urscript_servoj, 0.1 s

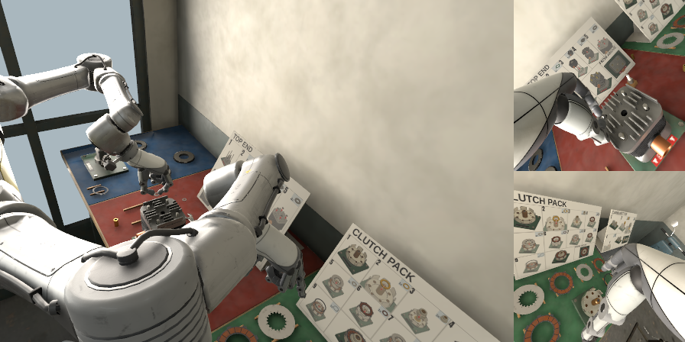R joints 115 94 -114 119 -108 85 -75, 504 -441 1171, 0 0 -100, 51 -86 0, 74, tips 9 -10 133, 16 112 134, 7 47 81, -11 43 71. L joints 76 49 -70 134 -132 84 -98, 457 49 1062, 2 -1 -100, -94 33 -3, 0, tips 18 -40 123, 19 -63 124, 7 -48 70, -11 -46 62. Torso joints 820. Base. Camera 155 -748 1757, 53 62 -58, 80 -59 11
servoj([2.0006, 1.6411, -1.9824, 2.0698, -1.8919, 1.4750, -1.3175]) # right
rq_move(74) # right
set_thumb([0.009, -0.010, 0.133]) # right
set_index([0.016, 0.112, 0.134]) # right
set_middle([0.007, 0.047, 0.081]) # right
set_ring([-0.011, 0.043, 0.071]) # right
servoj([1.3200, 0.8572, -1.2211, 2.3364, -2.2954, 1.4636, -1.7106]) # left
rq_move(255) # left
set_thumb([0.018, -0.040, 0.123]) # left
set_index([0.019, -0.063, 0.124]) # left
set_middle([0.007, -0.048, 0.070]) # left
set_ring([-0.011, -0.046, 0.062]) # left
set_torso([0.820])
set_base([0.000, 0.000, 0.0000])

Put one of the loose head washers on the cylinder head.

servoj([2.0016, 1.6427, -1.9820, 2.0711, -1.8915, 1.4756, -1.3180]) # right
rq_move(75) # right
set_thumb([0.009, -0.011, 0.133]) # right
set_middle([0.006, 0.047, 0.081]) # right
servoj([1.3429, 0.6696, -1.2372, 2.3090, -2.3359, 1.6211, -1.5722]) # left
rq_move(254) # left
set_thumb([0.019, -0.047, 0.120]) # left
set_index([0.020, -0.056, 0.121]) # left
set_middle([0.007, -0.047, 0.070]) # left
set_ring([-0.012, -0.046, 0.062]) # left
set_base([0.000, 0.000, -0.0001])
